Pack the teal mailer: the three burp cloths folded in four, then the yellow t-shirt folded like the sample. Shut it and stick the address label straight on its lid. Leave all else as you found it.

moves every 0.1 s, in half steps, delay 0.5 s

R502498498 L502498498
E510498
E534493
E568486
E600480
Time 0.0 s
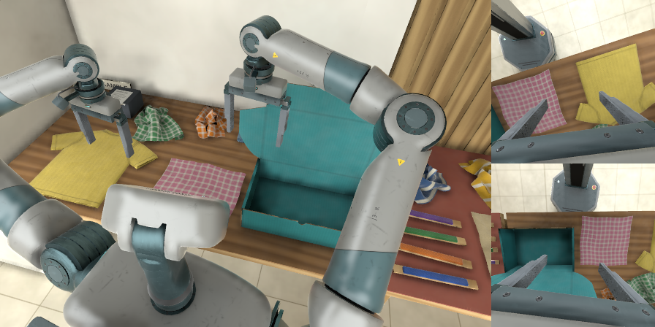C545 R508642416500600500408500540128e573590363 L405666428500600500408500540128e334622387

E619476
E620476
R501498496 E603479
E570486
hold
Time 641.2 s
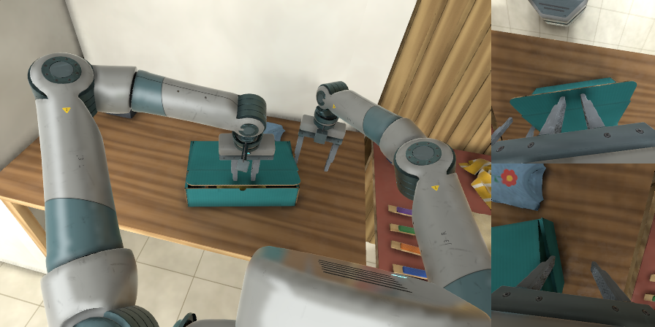C545 R558690439496600501596505474090e588612359 L502668404499597525400500497037e422582374

R529444483503498489500 L501492498
R540440472506494492497e555438483 L502486500
R556436460509492496500e588420471 L503476503
R562436450510492498497 L502470508
R556434441510492498500 L500464510
R542436436512492497497 L499462513
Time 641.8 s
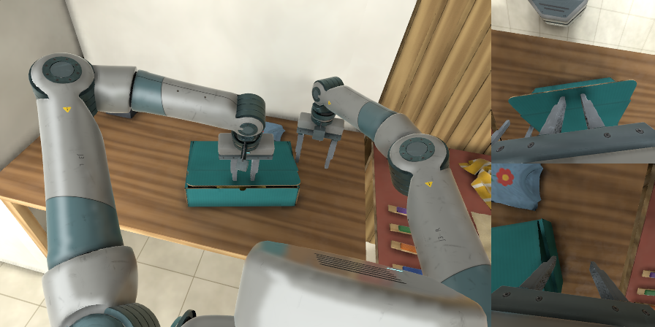C545 R559686439503600499596497473084e586607359 L502668404499597525400500497037e421582374

R522436431516490496500 L499460515502498500500
R503436425520490497497 L500460516
R490438414524490496500 L500458518
R481440404526490498497 L498456519
R478444398526488496500 L499456521e507486496
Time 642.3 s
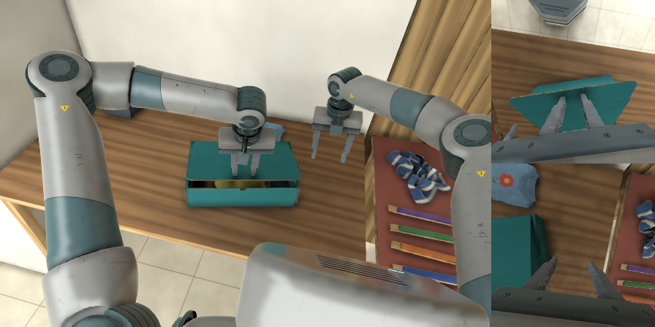C545 R570672431507600507597495478075e607588350 L502663406499597525400500497037e421580373

R477450398524488496497 L499458523e509484496
R475458405522490497500 L501462522
R471466414522490499497 L499466521
R465470422520492499500 L501468520
R457472426520492499497e496456466 L499468521
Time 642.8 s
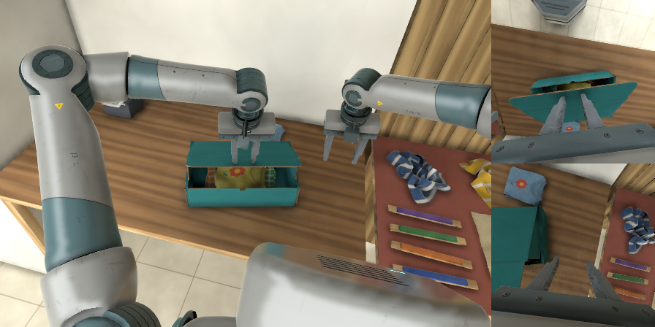C545 R569658412508596526599495485069e621570335 L502653411499597526400500496037e421577372

R451476432520492499500e482458476 L501470520
R443478436520490499497e473460482 L499472521
R440484440520490499500 L498474519
R440488447520492499497 L498478519
R456494461 L499484513
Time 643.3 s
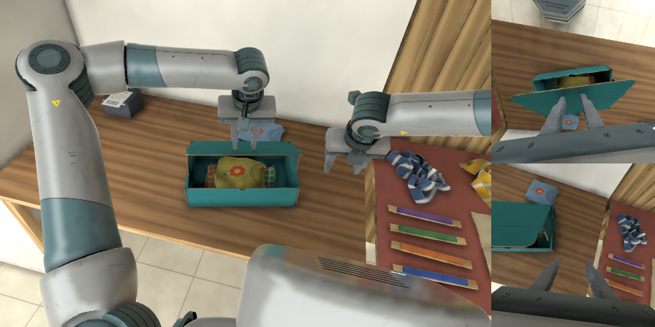C545 R564651396508591541599496491060e625558324 L502647415499597526400500496037e422574371

R476498479506498501497
hold
R501498498500498500497
R501498498
R501498496500500500496
